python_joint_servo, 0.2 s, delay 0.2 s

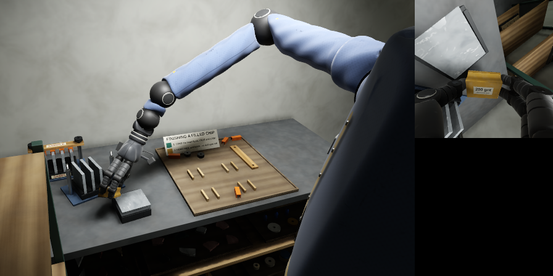R joints 96 41 -123 101 -25 11 42, 805 -78 950, 13 60 -79, -37 77 52, 62, tips 0 -43 176, 15 41 177, -15 40 177. Torso joints 817. Camera 97 611 1654, 41 -78 -46, -87 -49 5
arm.servo_j([1.672, 0.710, -2.141, 1.760, -0.439, 0.186, 0.741])
arm.gripper.move(0.062)
arm.move_thumb(0.000, -0.043, 0.176)
arm.move_index(0.015, 0.041, 0.177)
arm.move_middle(-0.015, 0.040, 0.177)
torso.move(0.817)

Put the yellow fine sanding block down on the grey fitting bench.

arm.servo_j([1.765, 0.453, -2.307, 1.580, -0.431, 0.367, 0.074])
arm.gripper.move(0.046)
arm.move_thumb(0.000, -0.023, 0.172)
arm.move_index(0.015, 0.029, 0.175)
arm.move_middle(-0.015, 0.021, 0.173)
